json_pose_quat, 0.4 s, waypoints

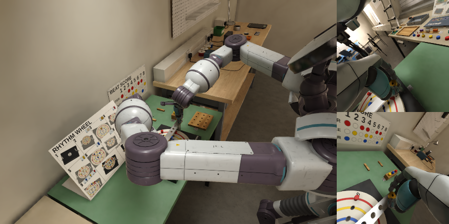R 676 -152 137, -1 -1 -100, 43 -90 1, 19, tips 22 39 152, 35 80 155, 9 77 154. L 681 145 136, 0 -1 -100, 96 -28 0, 20, tips 24 -39 153, 34 -78 155, 10 -80 155. Base. Camera 246 748 923, 39 -70 -60, -89 -46 -4
{"right": {"position": [0.676, -0.152, 0.137], "rotation": [0.005, 0.976, 0.218, -0.005], "gripper": 0.019, "thumb": [0.022, 0.039, 0.152], "index": [0.035, 0.080, 0.155], "middle": [0.009, 0.077, 0.154]}, "left": {"position": [0.681, 0.145, 0.136], "rotation": [0.003, 0.800, 0.600, -0.001], "gripper": 0.020, "thumb": [0.024, -0.039, 0.153], "index": [0.034, -0.078, 0.155], "middle": [0.010, -0.080, 0.155]}, "base": [0.000, 0.000, 0.000]}

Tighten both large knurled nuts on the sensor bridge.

{"right": {"position": [0.676, -0.152, 0.138], "gripper": 0.027, "thumb": [0.022, 0.033, 0.153], "index": [0.034, 0.085, 0.155], "middle": [0.009, 0.083, 0.154]}, "left": {"position": [0.681, 0.143, 0.136], "gripper": 0.027, "thumb": [0.023, -0.033, 0.153], "index": [0.034, -0.084, 0.155], "middle": [0.009, -0.085, 0.155]}, "base": [0.000, 0.000, 0.001]}
